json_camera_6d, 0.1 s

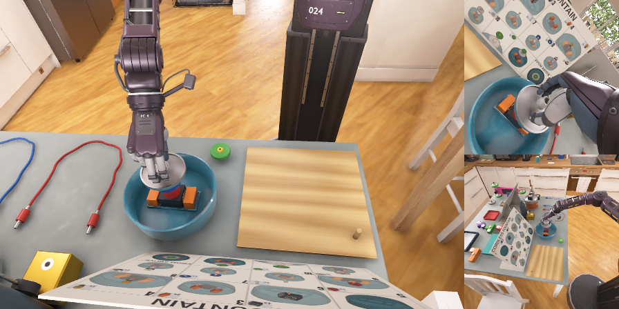R -134 23 568, 4 66 75, 2 75 -66, 37, tips 12 14 104, 20 64 105, 5 65 105, -9 34 51, -18 34 46. Base. Camera 1433, -6 -64 -76
{"arm": {"position": [-0.134, 0.023, 0.568], "rotation": [0.999, -0.039, -0.016, 0.019, 0.750, -0.662], "gripper": 0.037, "thumb": [0.012, 0.014, 0.104], "index": [0.020, 0.064, 0.105], "middle": [0.005, 0.065, 0.105], "ring": [-0.009, 0.034, 0.051], "little": [-0.018, 0.034, 0.046]}, "base": [0.000, 0.000, 0.000]}

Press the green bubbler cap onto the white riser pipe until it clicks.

{"arm": {"position": [-0.134, 0.015, 0.560], "rotation": [0.999, -0.039, -0.016, 0.019, 0.750, -0.662], "gripper": 0.039, "thumb": [0.013, 0.014, 0.104], "index": [0.020, 0.065, 0.105], "middle": [0.005, 0.064, 0.105], "ring": [-0.009, 0.033, 0.054], "little": [-0.018, 0.034, 0.048]}, "base": [0.000, 0.000, 0.000]}
